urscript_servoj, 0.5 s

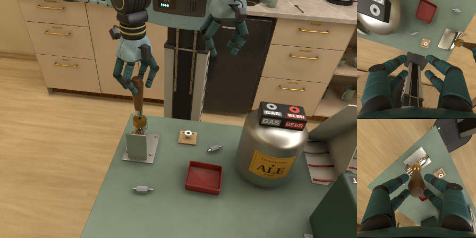R joints 95 9 -85 69 -88 97 89, 524 -6 1072, 0 0 -100, -87 50 0, 29, tips 18 -22 131, 19 23 131, -19 23 131, -19 -22 131. L joints 120 51 -97 108 -67 100 -8, 424 194 1160, 0 0 -100, 40 -91 0, 36, tips 19 26 131, 19 -26 131, -19 -26 131, -19 26 131. Torso joints 736. Camera 1074 232 1464, -74 -16 -65, -25 97 4
servoj([1.6617, 0.1630, -1.4763, 1.1962, -1.5307, 1.7008, 1.5594]) # right
rq_move(188) # right
set_thumb([0.018, -0.022, 0.131]) # right
set_index([0.019, 0.023, 0.131]) # right
set_middle([-0.019, 0.023, 0.131]) # right
set_ring([-0.019, -0.022, 0.131]) # right
servoj([2.0960, 0.8945, -1.6889, 1.8908, -1.1700, 1.7399, -0.1421]) # left
rq_move(172) # left
set_thumb([0.019, 0.026, 0.131]) # left
set_index([0.019, -0.026, 0.131]) # left
set_middle([-0.019, -0.026, 0.131]) # left
set_ring([-0.019, 0.026, 0.131]) # left
set_torso([0.736])

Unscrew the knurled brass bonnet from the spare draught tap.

servoj([1.6701, 0.1627, -1.4885, 1.1945, -1.5191, 1.6971, 2.6642]) # right
rq_move(211) # right
set_thumb([0.019, -0.016, 0.130]) # right
set_index([0.019, 0.019, 0.131]) # right
set_middle([-0.019, 0.019, 0.131]) # right
set_ring([-0.019, -0.017, 0.131]) # right
set_ring([-0.019, 0.027, 0.131]) # left
